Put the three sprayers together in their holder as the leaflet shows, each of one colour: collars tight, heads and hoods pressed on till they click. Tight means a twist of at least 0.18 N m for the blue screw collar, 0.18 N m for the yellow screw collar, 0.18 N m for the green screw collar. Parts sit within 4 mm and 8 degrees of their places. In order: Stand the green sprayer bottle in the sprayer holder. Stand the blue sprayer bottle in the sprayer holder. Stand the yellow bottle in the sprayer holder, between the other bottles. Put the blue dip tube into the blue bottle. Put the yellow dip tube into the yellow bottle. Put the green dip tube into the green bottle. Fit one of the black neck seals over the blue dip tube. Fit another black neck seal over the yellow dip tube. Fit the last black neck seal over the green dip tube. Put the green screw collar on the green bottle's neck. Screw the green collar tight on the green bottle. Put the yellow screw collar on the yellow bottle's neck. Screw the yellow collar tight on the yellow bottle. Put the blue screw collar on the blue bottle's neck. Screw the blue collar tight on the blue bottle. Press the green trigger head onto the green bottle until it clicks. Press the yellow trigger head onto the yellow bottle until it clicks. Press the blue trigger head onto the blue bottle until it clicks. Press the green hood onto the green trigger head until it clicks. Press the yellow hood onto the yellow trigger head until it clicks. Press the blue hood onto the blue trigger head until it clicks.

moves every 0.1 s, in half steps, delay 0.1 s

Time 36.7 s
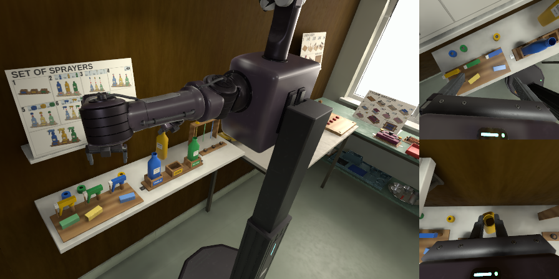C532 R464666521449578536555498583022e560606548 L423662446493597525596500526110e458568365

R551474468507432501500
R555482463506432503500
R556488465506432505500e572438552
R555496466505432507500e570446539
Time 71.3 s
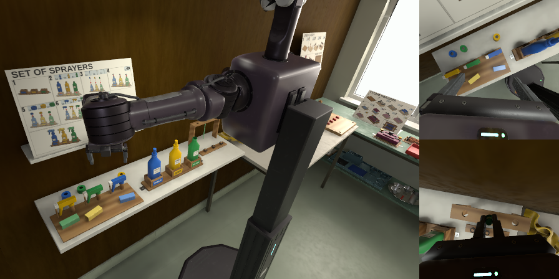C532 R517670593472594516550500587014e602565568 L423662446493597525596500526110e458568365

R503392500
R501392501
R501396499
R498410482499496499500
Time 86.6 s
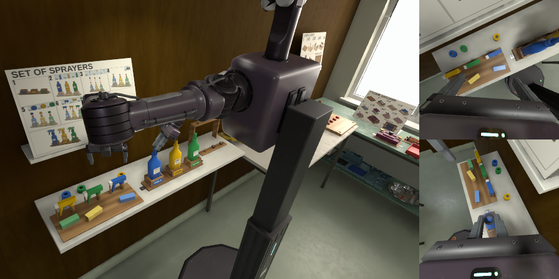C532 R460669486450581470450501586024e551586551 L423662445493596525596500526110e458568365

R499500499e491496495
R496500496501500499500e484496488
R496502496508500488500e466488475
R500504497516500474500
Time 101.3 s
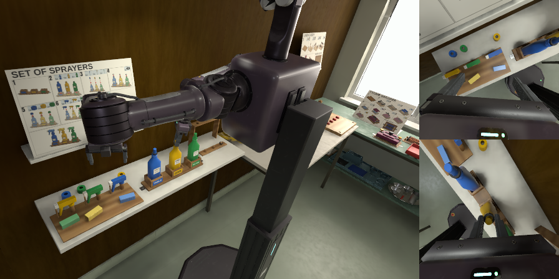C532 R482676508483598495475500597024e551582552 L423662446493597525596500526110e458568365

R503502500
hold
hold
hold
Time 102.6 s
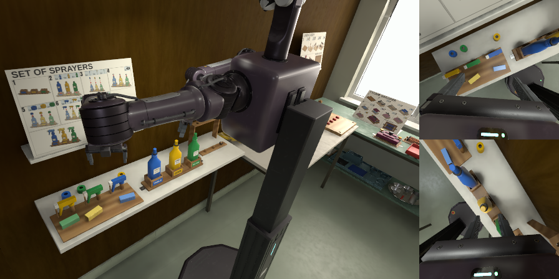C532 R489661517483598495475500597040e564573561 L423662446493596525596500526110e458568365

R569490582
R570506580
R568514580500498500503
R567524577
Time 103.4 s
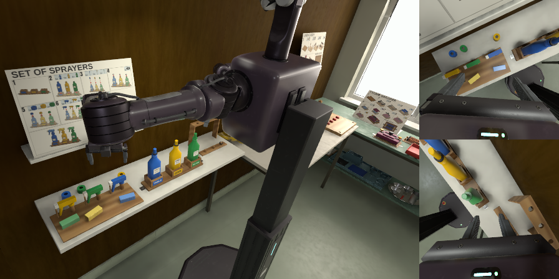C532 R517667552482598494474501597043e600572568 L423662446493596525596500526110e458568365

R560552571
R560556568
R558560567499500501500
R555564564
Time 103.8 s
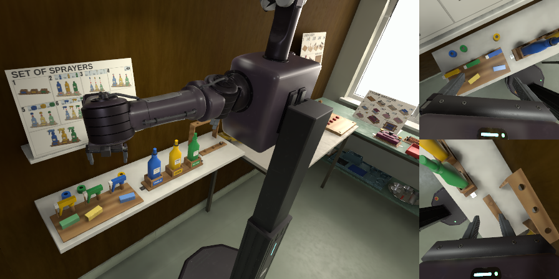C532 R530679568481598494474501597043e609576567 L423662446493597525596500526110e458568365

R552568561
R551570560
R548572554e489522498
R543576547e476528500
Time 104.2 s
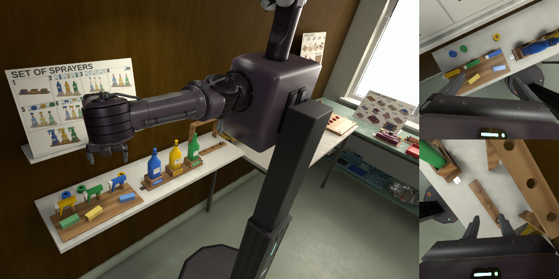C532 R541694581481598494474501597043e610580566 L423662446493597525596500526110e458568365

R534572539501500501500
R524556524
R512536511
R504516504
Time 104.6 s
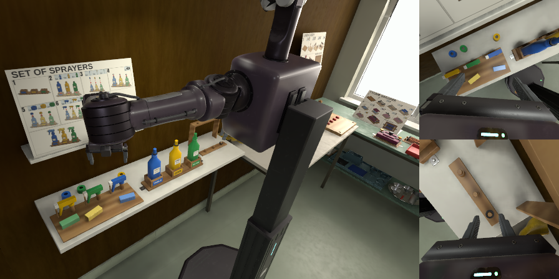C532 R548709589481598494474501596043e606587565 L423662446493597525596500526110e458568365

R503504500
hold
hold
hold
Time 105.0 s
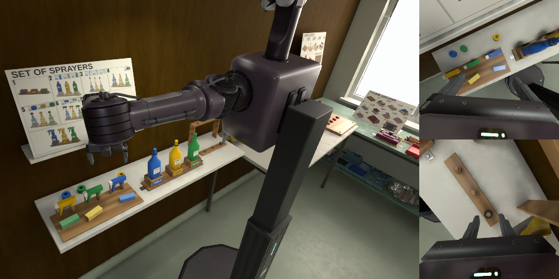C532 R548710589481598494474501597043e606587565 L423662446493597525596500526110e458568365

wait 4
R500506497
R498516496501502501500
R497524494
R498528496
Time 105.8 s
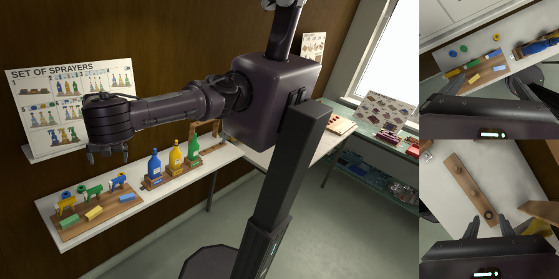C532 R547713589480598495475500597043e604589565 L423662446493597525596500526110e458568365

R499526499
R500518497
R501508499
hold
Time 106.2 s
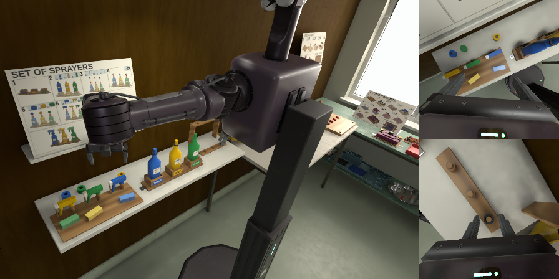C532 R547718588480598495475500597043e602592564 L423662446493597525596500526110e458568365

hold
R501498499500500500476
hold
hold
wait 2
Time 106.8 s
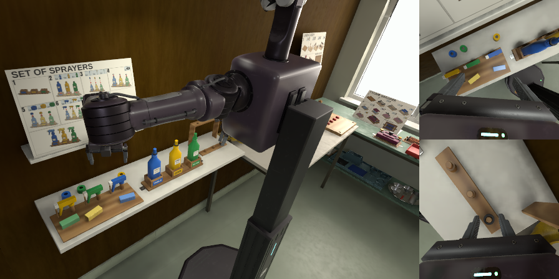C532 R547718588480598495475500597041e602592564 L423662446493597525596500526110e458568365

hold
hold
hold
R501496499500500500493
R501484499
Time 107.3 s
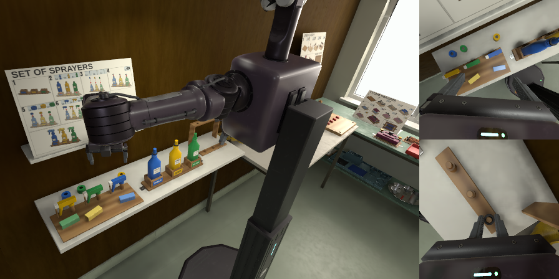C532 R547718588480598495475500597024e602592564 L423662446493597525596500526110e458568365

R498466493500500500504
R486442479
R473424462e519458509
R462420447e515458508
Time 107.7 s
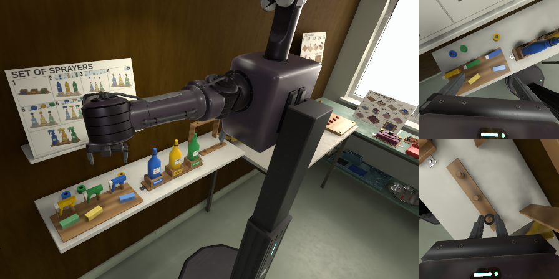C532 R542704583480598495475500597024e607585565 L423662446493597525596500526110e458568365

R455422437e509468505
R449426435e499478504
R447428433e486478506
R446432432
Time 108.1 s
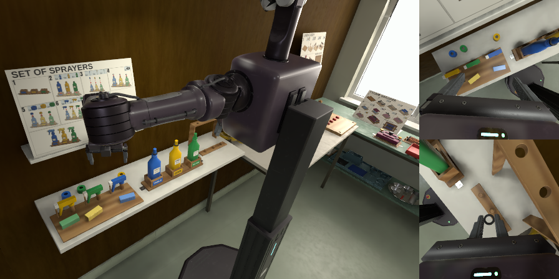C532 R532690570480598495475500597024e608579567 L423662446493597525596500526110e458568365

R446434429
R446434429
R444436428
R443440426e444486506
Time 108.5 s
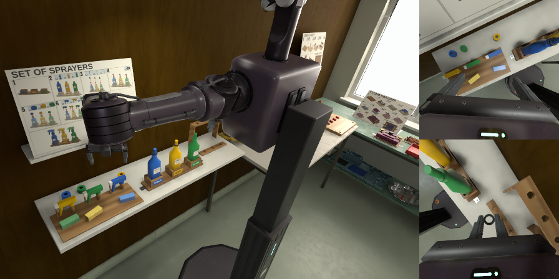C532 R520675554480598495475500597024e601576568 L423662446493597525596500526110e458568365

R441444425e437482504
R440448424
R440458424
R441476428
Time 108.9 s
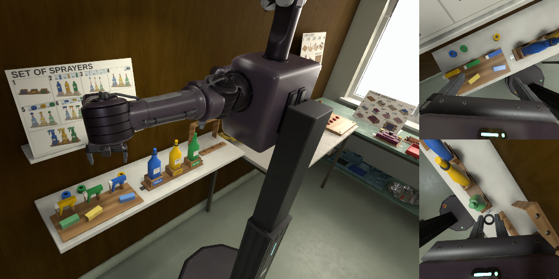C532 R504664536480598495475500597024e585574568 L423662446493597525596500526110e458568365

R449496440499500501500
R467512462
R485520484
R498516496
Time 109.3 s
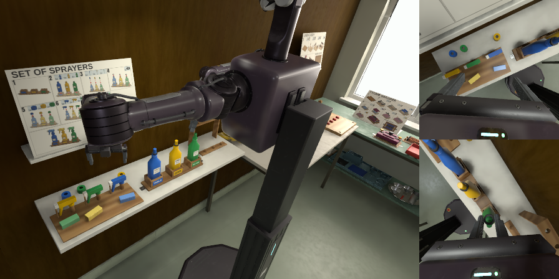C532 R497666529480598494475500597024e575576565 L423662446493597525596500526110e458568365

R503508500
R503502500
R501500499
R501500499
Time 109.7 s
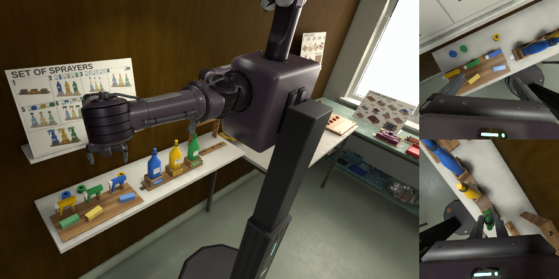C532 R497667529480598494475500597024e574577565 L423662446493596525596500526110e458568365

hold
hold
hold
hold
hold
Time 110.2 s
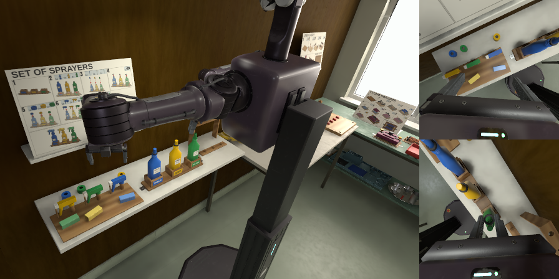C532 R497667529480598494475500597024e574577565 L423662446493597525596500526110e458568365

hold
R510500501505500483500e457484488
R519500503508500467500e425480475
R521500503511500461500e411470465
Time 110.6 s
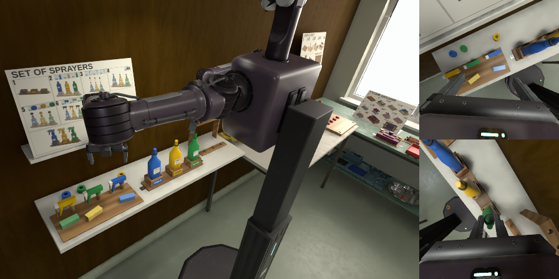C532 R500668529495600498475501597024e567575563 L423662446493597525596500526110e458568365

R524502503512500460500e407456456
R523502505512500460500e405458446
R521502503510500463500e415468442
R514504502506500478500e446478459
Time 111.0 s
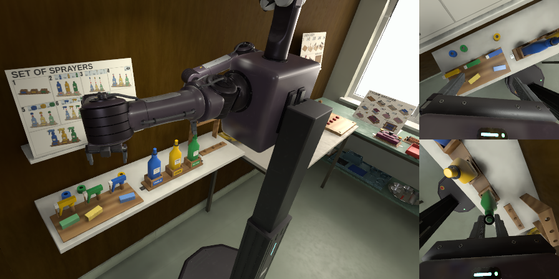C532 R503668530521598506475500597024e548566552 L423662445493597525596500526110e458568365

R506506503e476490478
R506506503e490496488
R507504501500500500500e491494492
R510502501
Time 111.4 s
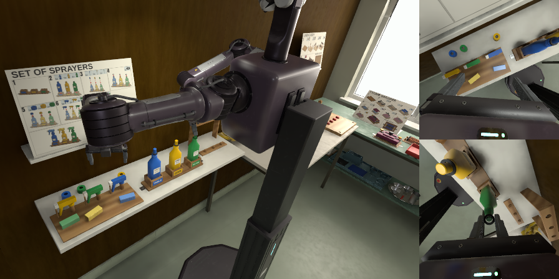C532 R504670530525597507475500597024e545564549 L423662446493596525596500526110e458568365

R513502501500500503500
R510502501497500516500
R504504501492500530500
R504506501489500536500
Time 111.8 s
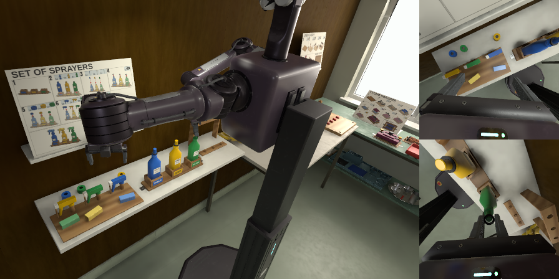C532 R505671530514599504475499597024e553563555 L423662445493597525596500526110e458568365

R503506500489500539500e580514546
R499508499490500537500
R497510497492500536500
R497506497494500522500
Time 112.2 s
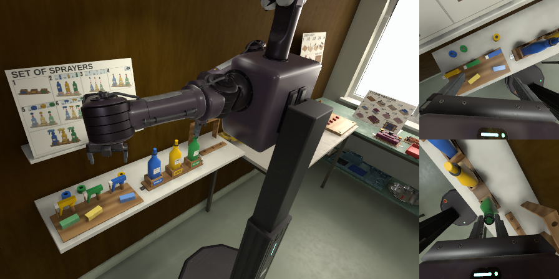C532 R504673530486599497475499597024e570566564 L423662446493597525596500526110e458568365

hold
hold
hold
hold
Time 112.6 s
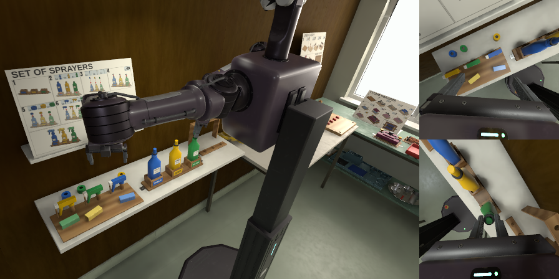C532 R504673530483598496475500597024e572567565 L423662446493597525596500526110e458568365

hold
R507500501
R507502501
hold
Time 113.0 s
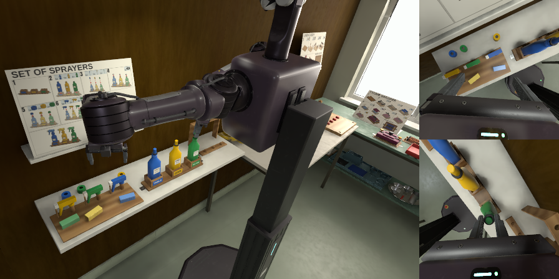C532 R505673530483598496475500597024e572567565 L423662446493597525596500526110e458568365

hold
R503498500
hold
R503502500
R503510500
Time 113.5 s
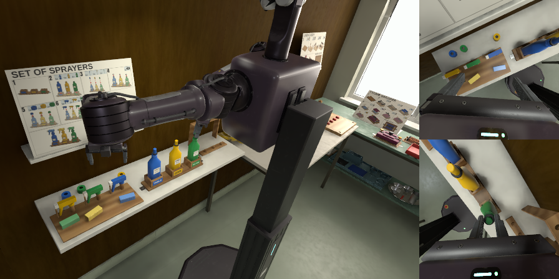C532 R504673530483598496475500597024e572567565 L423662446493597525596500526110e458568365

R503514500
R503510500
R503504500501500501516
hold
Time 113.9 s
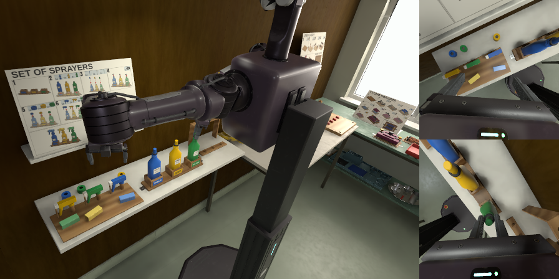C532 R504676530483598496475500597024e572569565 L423662446493597525596500526110e458568365

hold
hold
hold
hold
